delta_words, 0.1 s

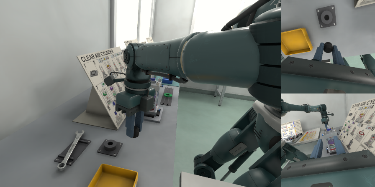R 122 177 840, -32 1 -95, -95 0 32, 34. L 1 269 396, 0 100 0, 60 0 80, 27. Base. Camera 1143, 3 37 93, 100 -7 0

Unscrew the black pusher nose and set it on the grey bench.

R right 4 away 15 tipaway 0 L left 6 down 44 near 27 cw 18 close 27 B500500500
